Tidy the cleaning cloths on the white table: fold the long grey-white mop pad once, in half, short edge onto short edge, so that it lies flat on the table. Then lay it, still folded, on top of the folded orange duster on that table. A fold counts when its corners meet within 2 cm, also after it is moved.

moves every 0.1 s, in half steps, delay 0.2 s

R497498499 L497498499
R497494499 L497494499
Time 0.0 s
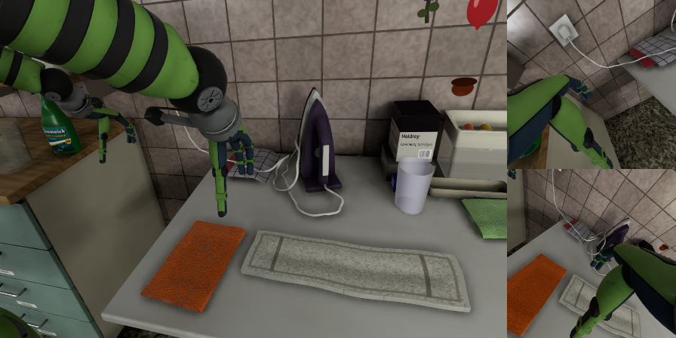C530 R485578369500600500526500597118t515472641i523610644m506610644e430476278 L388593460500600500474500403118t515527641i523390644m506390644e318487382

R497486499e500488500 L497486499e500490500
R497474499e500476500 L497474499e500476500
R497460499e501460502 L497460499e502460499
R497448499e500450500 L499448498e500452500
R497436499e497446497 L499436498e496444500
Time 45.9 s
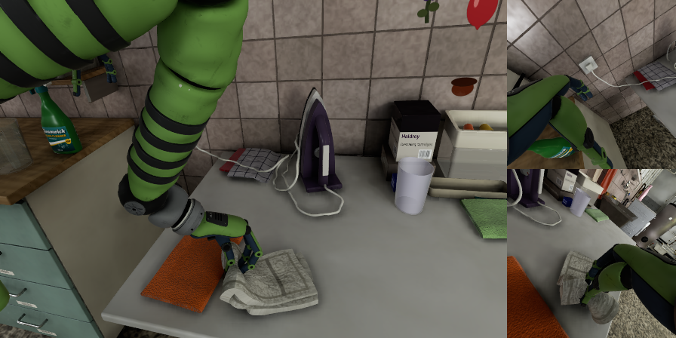C530 R477619359507600500599493507012t515521647i523546644m506549643e493490326 L388544460500600500474500403118t515527641i523390644m506390644e318438382

R386496482486540491500e487594599
R381496486484534491500e470586617
R376496490485524495500e452562630
R375496499490516497500e429538643
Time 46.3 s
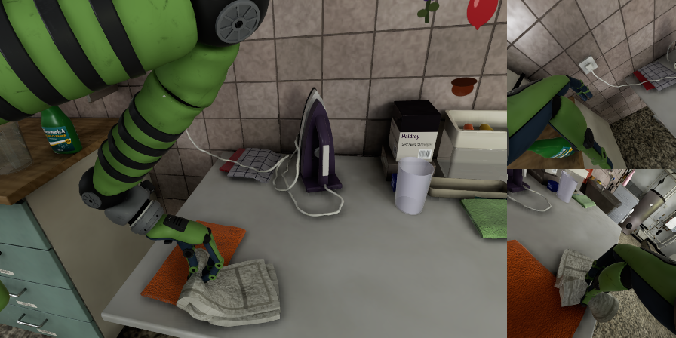C530 R456619355509599491598490484011t514521647i523546644m506549643e491504341 L388544460500600500474500403118t515527641i523390644m506390644e318438382

R377496509497510499500e421530635
R384496528504510499500e405512633
R397498548512514498500e414510610
R417496568514522497500e428508581
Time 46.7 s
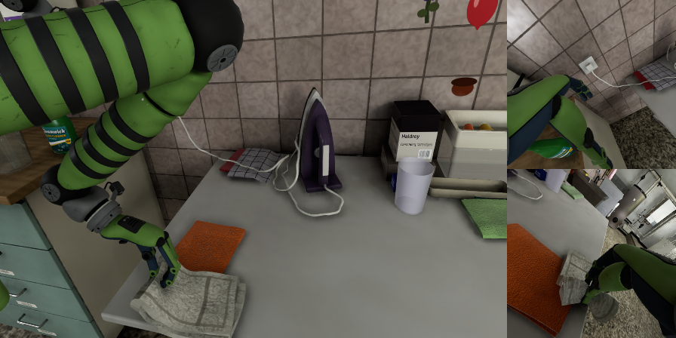C530 R436619356509599487596488477011t514521647i523546644m506549643e479510363 L388544460500600500474500403118t515527641i523390644m506390644e318438382

R445498581514532497500e459510544
R472496584509540496500e478502521
R494498579507544497500e497500503
R507498573504546499500e508502493
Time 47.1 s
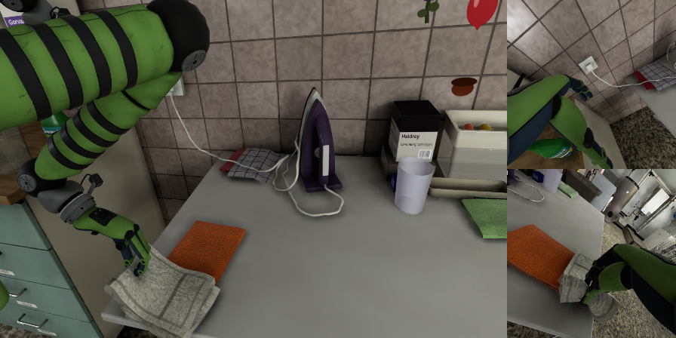C530 R426618367510599493592488464011t514521647i523546644m506549643e469511374 L388544460500600500474500403118t515527641i523390644m506390644e318438382

R516498564502546499500t501504500
R522498556500546500500
R526498552500546500500i499497499
R529498547500546500500
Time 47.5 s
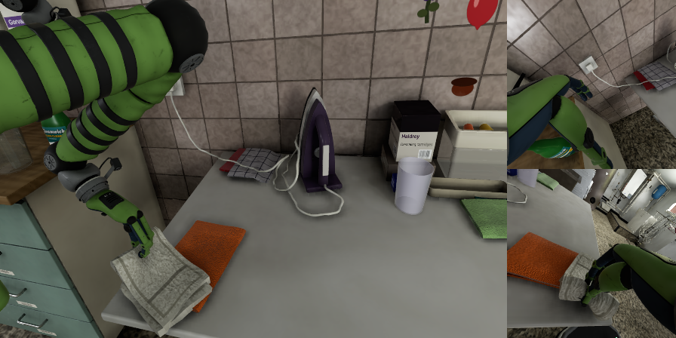C530 R427618380509599492578488438011t514521647i523546644m506549643e471511373 L388544460500600500474500403118t515527641i523390644m506390644e318438382

R532498545502546499500t501504501m500498500
R535498540502548499500e520508479
R538498537502548499500t501504500e523512476
R540498536500548500500
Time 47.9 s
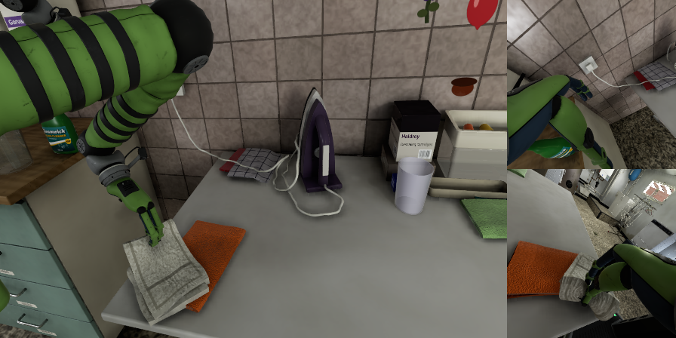C530 R433618388507599490559488420011t514521647i523546644m506548644e473511370 L388544460500600500474500403118t515527641i523390644m506390644e318438382

R543498533500546500500
R544498530500546500500t501505500i499496499
R547500527500546500500m500498499
R548502524500546500500
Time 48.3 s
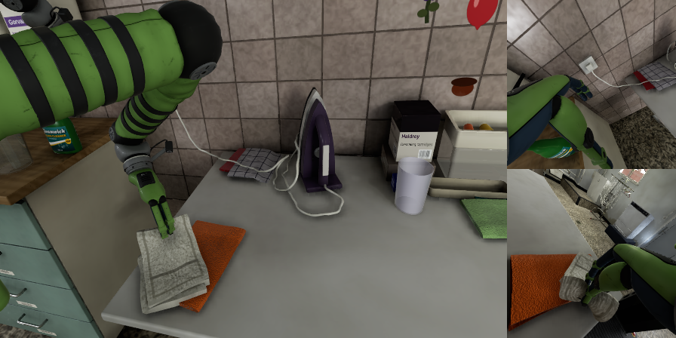C530 R439618393504599488538488408010t514522647i523546644m506548644e477513367 L388544460500600500474500403118t515527641i523390644m506390644e318438382

R549506522502546499500m500497499
R551510521502548499500e520522475
R553514520502548499500e520530475
R555516520500548500500t502505500i499496498
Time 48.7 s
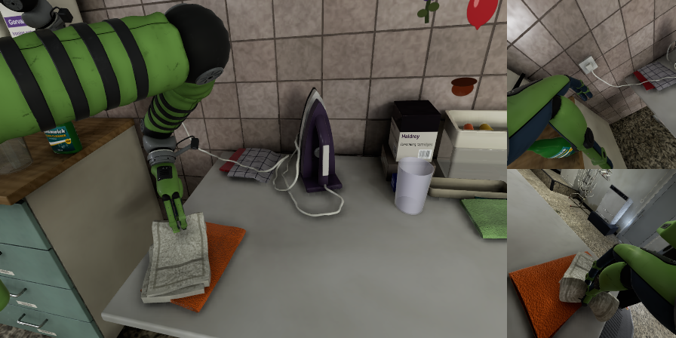C530 R447619397501599488512488402010t513522647i523546644m507548644e480515363 L388544460500600500474500403118t515527641i523390644m506390644e318438382

R555518520500546500500
R547520516500540500500
R528526511
R512530504
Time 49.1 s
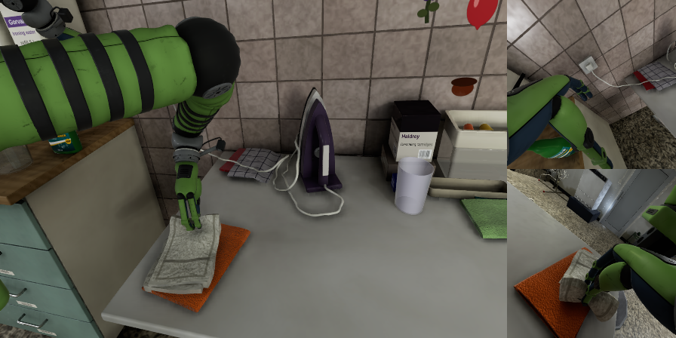C530 R456622401497599488486488402009t513522646i523546644m507548644e483520359 L388544460500600500474500403118t515527641i523390644m506390644e318437382

R502528499
R499520498
hold
hold
